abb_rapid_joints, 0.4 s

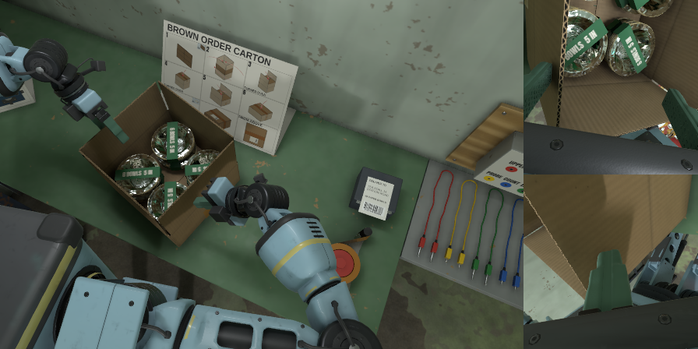R joints 109 95 -115 132 -54 49 37, 283 -260 235, 7 77 -63, -32 -58 -75, 0. L joints 103 24 -92 95 -65 69 38, 409 -11 275, -23 -44 -87, -42 -76 50, 110. Torso joints 504. Base. Camera 23 -460 1054, 40 8 -91, 19 -98 0
T_ROB_R: MoveAbsJ [109.0,94.6,-114.7,132.3,-54.4,48.9,36.7], vmax, fine, tool0;
T_ROB_R: g_MoveTo 0.0;
T_ROB_L: MoveAbsJ [103.2,24.2,-91.9,95.5,-64.9,69.2,38.2], vmax, fine, tool0;
T_ROB_L: g_MoveTo 110.0;
Set_torso [504.4];
Set_base [0.0,0.0,0.0];

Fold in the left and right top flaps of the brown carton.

T_ROB_R: MoveAbsJ [107.3,86.5,-114.3,132.8,-57.2,41.7,43.4], vmax, fine, tool0;
T_ROB_R: g_MoveTo 1.1;
T_ROB_L: MoveAbsJ [104.1,19.9,-93.6,96.6,-68.1,67.2,43.7], vmax, fine, tool0;
Set_base [0.2,0.0,0.0];
